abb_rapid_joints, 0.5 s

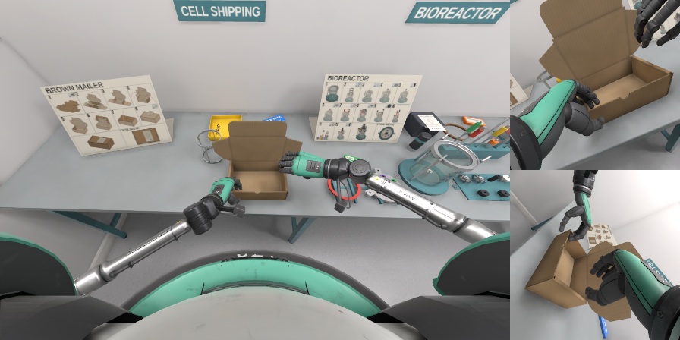R joints 12 58 -41 108 -70 26 82, 421 -119 139, 51 32 -80, 2 92 38, 30, tips 15 25 124, 21 68 125, 4 71 125, -12 69 122, -27 71 109. L joints -2 41 -47 118 -17 -43 76, 366 62 71, 22 -33 -92, -97 2 -24, 28, tips 15 -25 124, 21 -68 126, 4 -68 125, -14 -66 121, -34 -71 109. Torso joints 373. Base. Head 0 54. Camera 80 -1 640, 57 0 -82, 0 -100 0
T_ROB_R: MoveAbsJ [12.3,57.5,-41.3,108.3,-70.3,26.2,82.0], vmax, fine, tool0;
T_ROB_R: g_MoveTo 29.6;
T_ROB_R: Set_thumb [15.4,24.9,123.9];
T_ROB_R: Set_index [20.9,68.3,125.2];
T_ROB_R: Set_middle [4.3,70.7,125.0];
T_ROB_R: Set_ring [-12.3,69.3,122.0];
T_ROB_R: Set_little [-27.4,71.3,109.2];
T_ROB_L: MoveAbsJ [-2.4,40.6,-47.2,118.0,-17.5,-43.0,76.3], vmax, fine, tool0;
T_ROB_L: g_MoveTo 28.0;
T_ROB_L: Set_thumb [15.2,-25.1,123.9];
T_ROB_L: Set_index [20.8,-68.2,125.6];
T_ROB_L: Set_middle [4.1,-68.0,125.2];
T_ROB_L: Set_ring [-13.8,-66.0,120.9];
T_ROB_L: Set_little [-34.0,-71.2,109.4];
Set_torso [373.2];
Set_base [0.0,0.0,0.0];
Set_head [0.0,54.3];

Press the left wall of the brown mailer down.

T_ROB_R: MoveAbsJ [9.2,60.3,-46.3,116.8,-69.8,0.9,93.4], vmax, fine, tool0;
T_ROB_R: g_MoveTo 28.5;
T_ROB_R: Set_thumb [14.7,24.6,124.3];
T_ROB_R: Set_index [20.9,68.6,124.8];
T_ROB_R: Set_middle [4.3,68.6,126.0];
T_ROB_R: Set_ring [-12.4,68.6,122.0];
T_ROB_R: Set_little [-27.5,71.1,109.2];
T_ROB_L: MoveAbsJ [-1.9,40.8,-47.3,116.6,-15.5,-41.4,76.4], vmax, fine, tool0;
T_ROB_L: g_MoveTo 27.9;
T_ROB_L: Set_thumb [15.3,-25.0,123.9];
T_ROB_L: Set_index [20.9,-68.8,125.2];
T_ROB_L: Set_middle [4.2,-67.6,125.3];
T_ROB_L: Set_ring [-17.0,-66.6,121.9];
T_ROB_L: Set_little [-26.8,-77.0,109.7];
Set_base [-0.1,0.0,0.0];
